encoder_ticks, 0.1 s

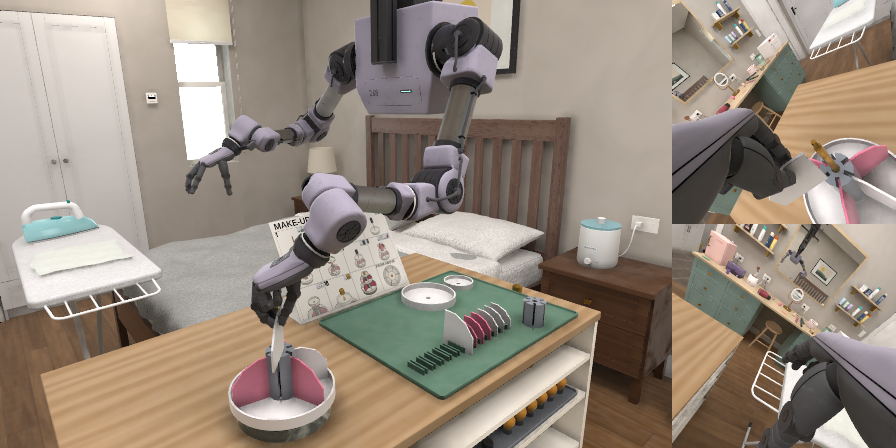R joints -23 54 126 19 -51 44, 439 -412 345, 19 1 -98, 98 -7 19, 96, tips 15 -12 123, 26 105 124, 5 106 125, -16 106 122, -40 102 103. L joints 24 8 79 36 -73 -45, 597 247 228, 5 -5 -100, -73 68 -7, 0, tips 14 -39 124, 21 -53 126, 5 -53 125, -12 -42 56, -28 -40 51. Torso joints 679. Base. Camera 953 916 603, -57 -78 -26, -80 60 -4
1789,2664,3483,2262,1469,2546,96,15,-12,123,26,105,124,5,106,125,-16,106,122,-40,102,103,2324,2139,2943,2462,1213,1535,0,14,-39,124,21,-53,126,5,-53,125,-12,-42,56,-28,-40,51,679,0,0,2048

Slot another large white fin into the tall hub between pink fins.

1789,2665,3483,2264,1470,2547,96,15,-12,123,26,105,124,5,106,125,-16,106,122,-40,102,103,2345,2131,2905,2454,1232,1524,0,17,-55,119,20,-44,122,5,-46,122,-12,-42,56,-27,-39,52,679,0,0,2048
